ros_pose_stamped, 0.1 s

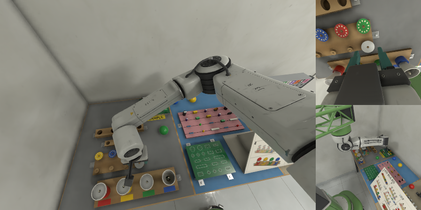R 663 153 61, 0 0 -100, -41 -91 0, 55. Base. Camera 506 152 616, 53 -35 -77, -55 -83 0
pose: {position: {x: 0.6629, y: 0.1535, z: 0.0609}, orientation: {x: 0.978, y: -0.210, z: -0.002, w: 0.002}}
gripper: {position: 0.0548}
base: {forward: 0.0000, left: 0.0000, turn_left: 0.000}

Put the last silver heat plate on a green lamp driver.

pose: {position: {x: 0.6658, y: 0.1540, z: 0.0486}, orientation: {x: 0.978, y: -0.210, z: 0.001, w: 0.000}}
